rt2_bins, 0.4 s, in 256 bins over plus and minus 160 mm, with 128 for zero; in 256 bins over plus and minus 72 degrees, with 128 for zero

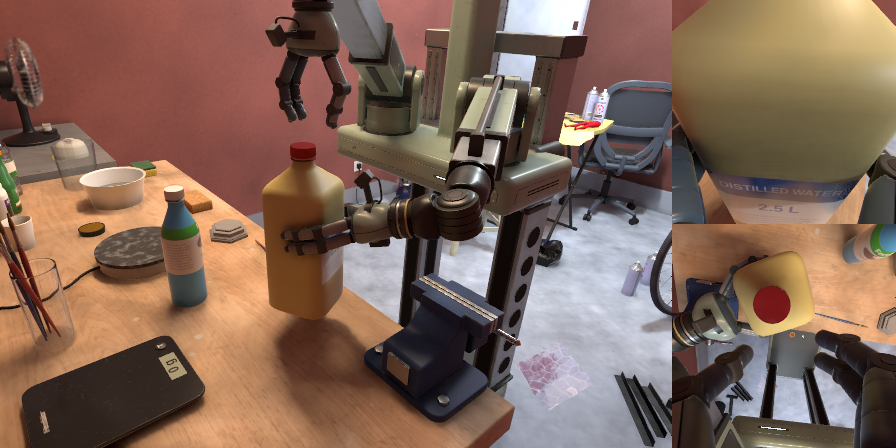R 569 181 380, 0 0 -100, 21 -98 0, 56, tips 0 -37 146, 12 36 147, -12 36 147. L 598 208 204, 48 -84 -26, -87 -50 0, 105, tips 0 62 146, 12 -60 147, -12 -60 147. Camera 982 761 529, -56 -71 -43, -79 62 1

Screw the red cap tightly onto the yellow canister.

0 128 128 128 128 128 128 142 128 128 128 128 128 128 128 128 128 185 161 115 128 128 128 73 128 128 128 128 128 128 128 128 128
